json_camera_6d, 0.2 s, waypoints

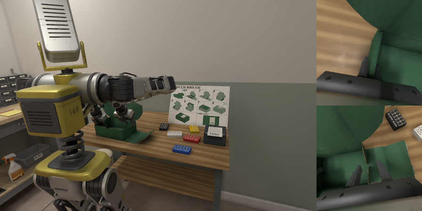R -178 115 1070, 24 67 70, 92 8 -38, 45. L -381 157 1215, 22 75 63, 90 9 -42, 9. Base. Camera 519, -5 -95 -30
{"right": {"position": [-0.178, 0.115, 1.070], "rotation": [0.311, -0.739, 0.598, 0.920, 0.076, -0.384], "gripper": 0.045}, "left": {"position": [-0.381, 0.157, 1.215], "rotation": [0.369, -0.657, 0.658, 0.904, 0.090, -0.418], "gripper": 0.009}, "base": [0.000, 0.000, 0.000]}

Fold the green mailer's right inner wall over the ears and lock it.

{"right": {"position": [-0.150, 0.102, 1.055], "rotation": [0.360, -0.642, 0.677, 0.910, 0.079, -0.408], "gripper": 0.045}, "left": {"position": [-0.380, 0.175, 1.219], "rotation": [0.365, -0.654, 0.663, 0.905, 0.083, -0.417], "gripper": 0.007}, "base": [0.000, 0.000, 0.000]}
